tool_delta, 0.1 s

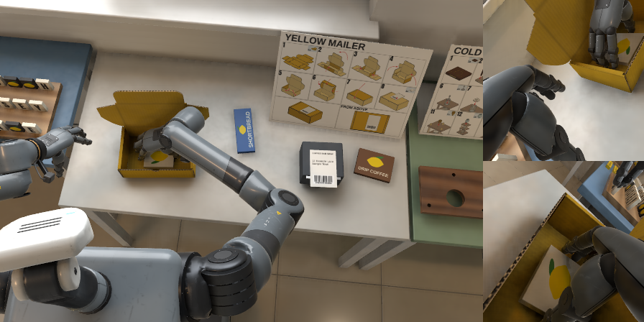R -239 1278 532, -1 100 0, -100 -1 3, 96, tips 17 -11 123, 29 104 124, 6 105 125, -18 104 121. L -462 1171 483, 0 100 -2, -49 -1 -87, 96, tips 17 13 122, 29 -106 123, 6 -107 125, -18 -107 121. Base. Camera 1298, 1 93 37, 100 -1 0

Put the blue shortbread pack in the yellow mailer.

R500500492t500500500i500499500m500501500r500500500 L500500500t500499500i500500500m500500500r500501500 B500500500
